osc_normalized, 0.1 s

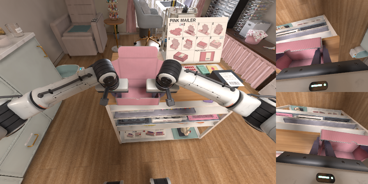R 521 -122 726, 38 -1 -92, 5 100 1, 22. L 534 81 726, 38 -2 -93, 5 100 0, 9. Base. Head -3 48. Camera 148 -4 1182, 67 -4 -74, -5 -100 0

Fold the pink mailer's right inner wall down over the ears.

[-0.004, -0.009, 0.004, 0.014, 0.009, -0.005, 0.81, 0.000, 0.000, 0.000, 0.000, 0.000, 0.000, 0.88, 0.000, 0.000, 0.000, 0.000, 0.000]
